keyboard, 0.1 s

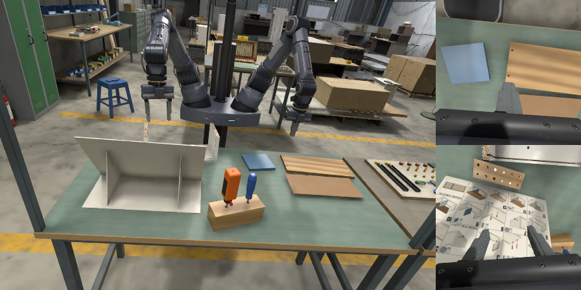R -179 397 864, 8 98 -19, 93 0 37, 64. L 414 502 1067, 0 100 1, 100 0 4, 0. Base. Camera 682, 5 49 87, 99 -11 0

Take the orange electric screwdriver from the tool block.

B 5 26 0.0
